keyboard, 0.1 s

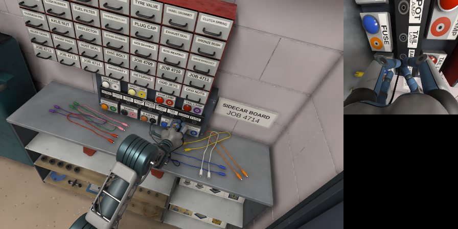R 161 808 744, 42 15 89, 68 -71 -21, 6, tips 0 -13 156, 20 0 158, 0 13 157, -44 0 165. Base. Camera 1644, 10 70 71, 99 -14 0

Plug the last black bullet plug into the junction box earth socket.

> w1 x6
